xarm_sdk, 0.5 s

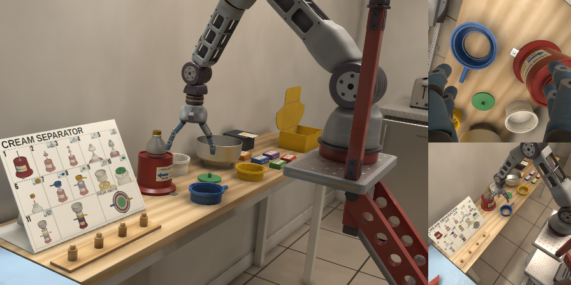R 694 -20 174, 1 0 -100, 87 49 1, 126, tips 18 -74 147, 18 74 146, -18 74 146, -18 -74 147. Base. Camera -212 1382 624, 49 -84 -25, -85 -52 8
arm.set_servo_cartesian([693.5, -20.4, 173.6, 179.5, 0.1, 119.3])
arm.set_gripper_position(850)
arm.move_thumb(18.0, -74.0, 146.7)
arm.move_index(18.4, 74.3, 146.4)
arm.move_middle(-18.4, 74.4, 146.3)
arm.move_ring(-18.4, -74.0, 146.7)
base.move(0.0, 0.0, 0.0)

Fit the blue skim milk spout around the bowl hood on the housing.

arm.set_servo_cartesian([664.7, -26.2, 130.1, 179.7, 0.1, 144.7])
arm.move_thumb(17.9, -73.9, 146.8)
arm.move_index(18.4, 73.8, 146.1)
arm.move_middle(-18.4, 74.3, 146.4)
arm.move_ring(-18.4, -73.8, 146.4)
base.move(0.0, -0.1, 0.0)
